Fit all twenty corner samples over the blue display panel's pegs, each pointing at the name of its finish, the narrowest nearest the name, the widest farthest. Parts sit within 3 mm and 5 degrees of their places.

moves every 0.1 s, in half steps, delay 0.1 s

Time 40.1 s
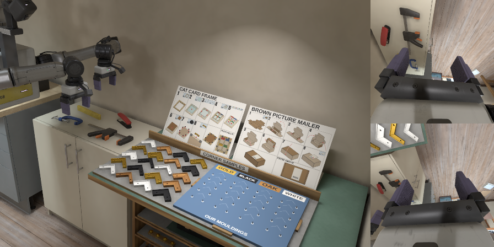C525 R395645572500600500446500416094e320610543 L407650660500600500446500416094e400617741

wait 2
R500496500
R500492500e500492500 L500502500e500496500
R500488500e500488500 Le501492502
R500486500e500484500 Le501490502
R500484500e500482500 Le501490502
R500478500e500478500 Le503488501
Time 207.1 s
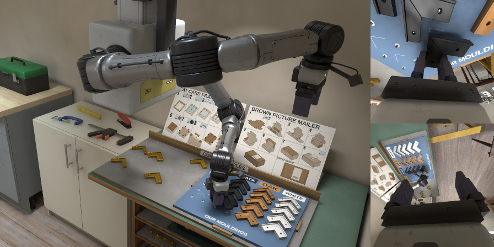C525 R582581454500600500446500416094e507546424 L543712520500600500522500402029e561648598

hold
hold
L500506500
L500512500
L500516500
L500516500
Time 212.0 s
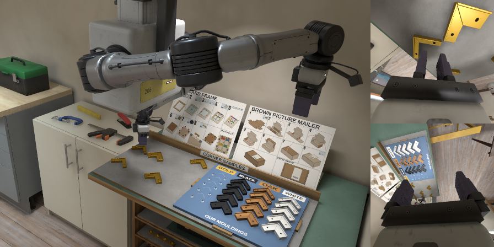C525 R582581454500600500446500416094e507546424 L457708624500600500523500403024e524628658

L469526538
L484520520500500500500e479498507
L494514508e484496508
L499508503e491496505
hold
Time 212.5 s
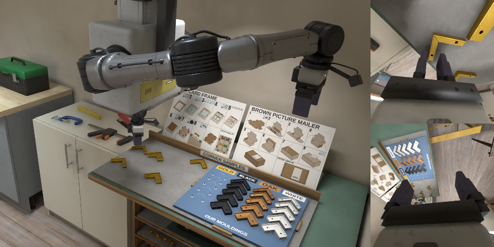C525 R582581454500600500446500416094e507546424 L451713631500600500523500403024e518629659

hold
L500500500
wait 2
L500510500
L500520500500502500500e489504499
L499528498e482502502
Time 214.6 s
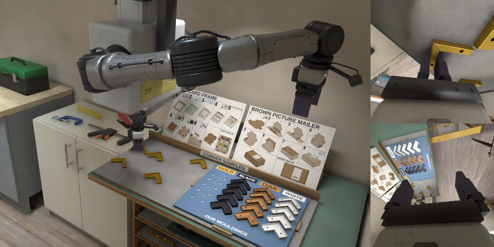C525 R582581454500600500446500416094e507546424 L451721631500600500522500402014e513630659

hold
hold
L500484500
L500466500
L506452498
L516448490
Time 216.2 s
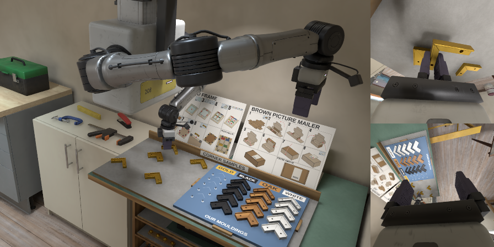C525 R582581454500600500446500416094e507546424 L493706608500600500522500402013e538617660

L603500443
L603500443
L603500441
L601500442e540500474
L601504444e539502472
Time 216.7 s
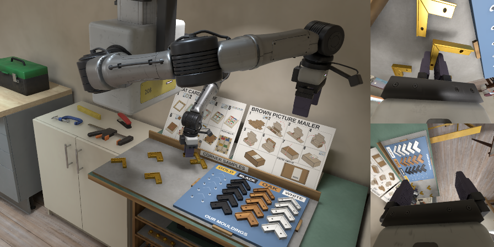C525 R582581454500600500446500416094e507546424 L519706593500600500522500402013e549615656

L601508444e536506471
L594514447
L585518452
L565522463
L547522475
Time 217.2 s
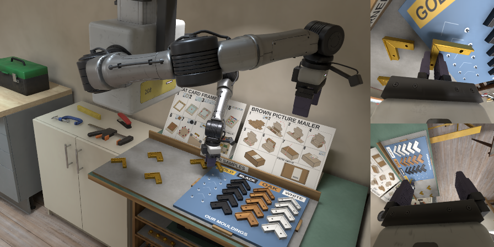C525 R582581453500600500446500416094e507546424 L543709580500600500522500402013e557617648

L523518488
L511512494
hold
hold
hold
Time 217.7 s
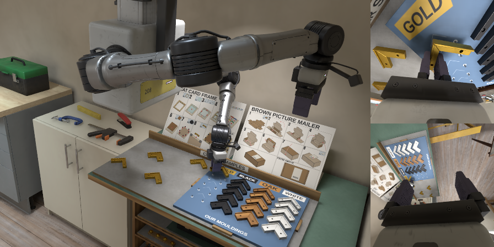C525 R582581454500600500446500416094e507546424 L548712578500600500522500402013e558620645

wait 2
L500506500
L500512500
L498516501
L498516501
L500516500
L500516500
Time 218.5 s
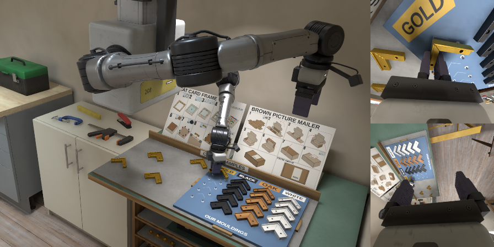C525 R582581454500600500446500416094e507546424 L548715578500600500522500402013e558622644

L500514500
L500512500
hold
L500502500
hold
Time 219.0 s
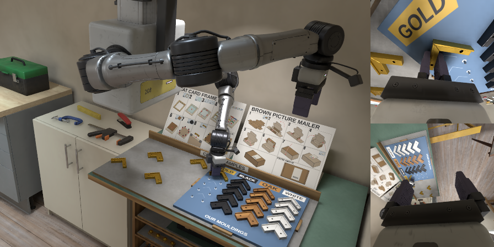C525 R582581454500600500446500416094e507546424 L548718578500600500522500402013e557624643

hold
L500502500500500500510
L500502500500500500504
hold
hold
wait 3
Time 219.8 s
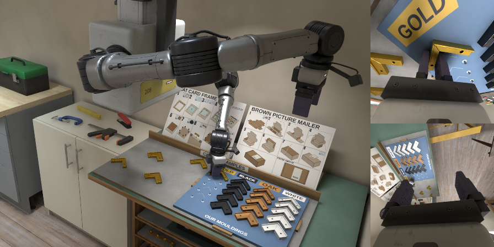C525 R582581454500600500446500416094e507546424 L548719578500600500522500402017e557624643

hold
L500482500
L498464501
L494452502
L484452503
L458458508e501480515
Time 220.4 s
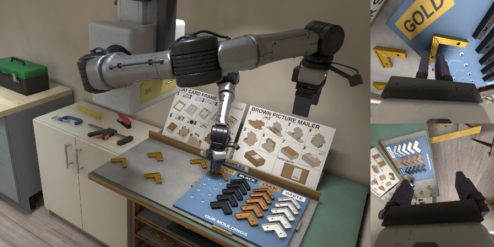C525 R582581454500600500446500416094e507546424 L547711578500600500522500402017e558621645

L431468513500500500511
L406482515
L392494518
L386500520
L386500520
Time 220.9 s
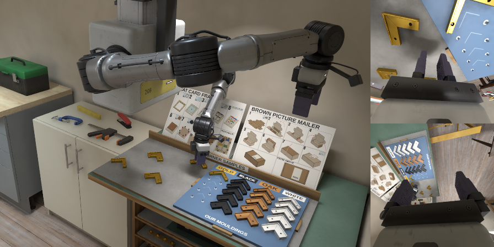C525 R582581454500600500446500416094e507546424 L526705581500600500522500402028e554621649

L388500519
L388500519e453534504
L389500521e450534502
L389500521e442536503
L386500520e434536504
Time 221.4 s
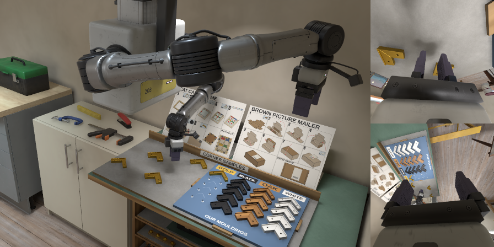C525 R582581453500600500446500416094e507546424 L497705586500600500522500402028e541629650

L386500520e431534503
L388500519e429530501
L389500521e426528500
L389500521e425524498
L389502521e423524497
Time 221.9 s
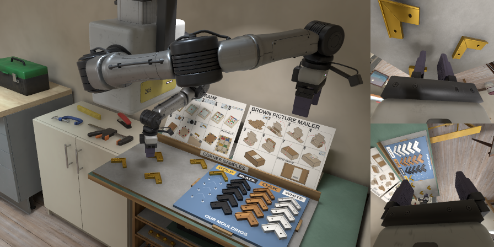C525 R582581453500600500446500416094e507546424 L468705592500600500522500402028e523638650

L388504519e422520493
L388510519e420518489
L395518519e425516486
L408526517e433516485
L431526513e448512484
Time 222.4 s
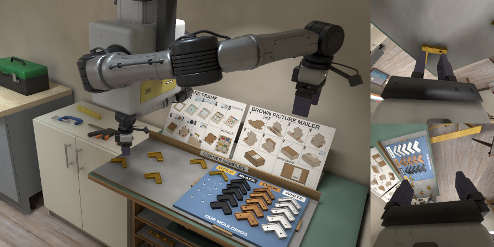C525 R582581454500600500446500416094e507546424 L440708596500600500522500402028e503643648

L452526508e466510486
L474522505
L490514501
L498506501
L500504500
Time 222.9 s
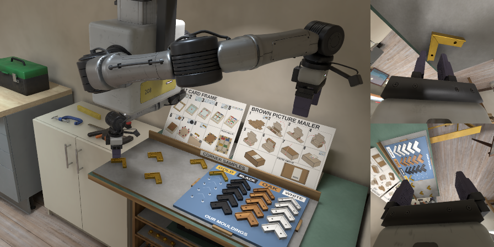C525 R582581453500600500446500416094e507546424 L431714598500600500522500402028e494645645

hold
hold
hold
L502510499
L502520499
L502528499
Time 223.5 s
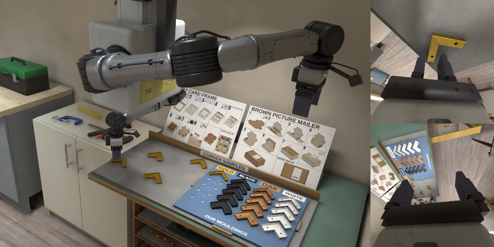C525 R582581454500600500446500416094e507546424 L431715598500600500522500402028e494646645

L500528500
L500524500
L500518500
hold
hold
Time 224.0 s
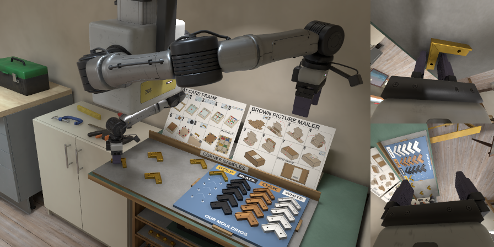C525 R582581454500600500446500416094e507546424 L431721598500600500522500402028e493647643

hold
L498500501500500500472
hold
L500500500
hold
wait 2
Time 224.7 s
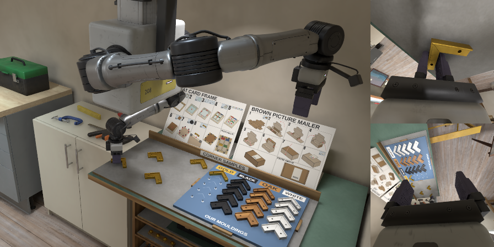C525 R582581454500600500446500416094e507546424 L431721598500600500522500402018e493647643

hold
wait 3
L500484500e505498502
L500466500e507494508
L506452500e509488514
L516448497e513486519
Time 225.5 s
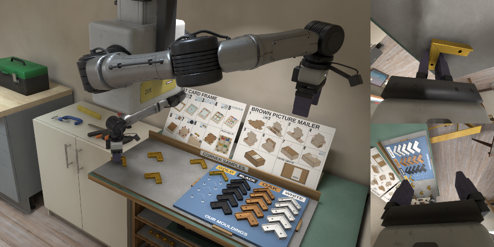C525 R582581453500600500446500416094e507546424 L431718598500600500522500402017e494647643

L540450488e530486519
L566458482e546488518
L591470475e562488515
L603482473e569490510
L607492472e573490504
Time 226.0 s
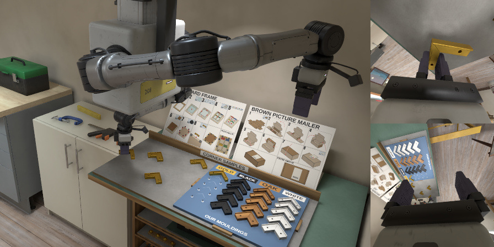C525 R582581454500600500446500416094e507546424 L444706595500600500522500402017e503643648

L607500472e572490501
L606502470e571486499
L606502470e569486497
L607500472e571482497
L607500472e568480496
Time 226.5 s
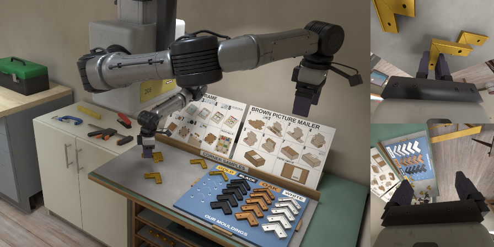C525 R582581454500600500446500416094e507546424 L471706587500600500522500402017e522640649

L607500472e566478494
L607500472e565478492
L607500472e563476491
L607500472e560474490
L607500472e556472489
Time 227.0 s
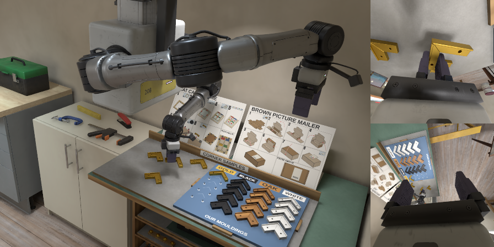C525 R582581454500600500446500416094e507546424 L499706580500600500522500402017e539634647

L606500470e550474487
L607504472e548476486
L605508472
L599514474
L589520476
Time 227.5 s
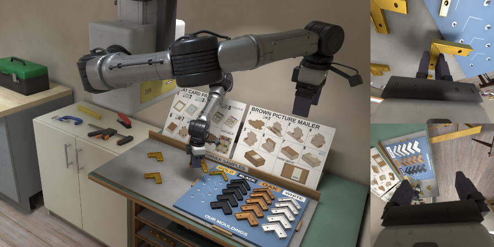C525 R582581453500600500446500416094e507546424 L526706573500600500522500402017e552628644

L567522481
L548522486
L525518493
L510512499
L502506499
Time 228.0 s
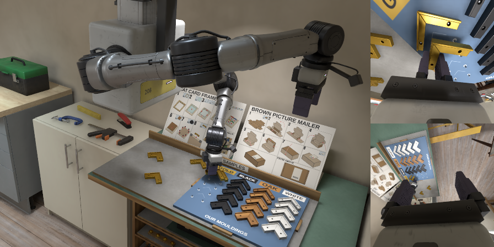C525 R582581453500600500446500416094e507546424 L542711569500600500522500402017e557628640

hold
hold
hold
L498506501
L498512501
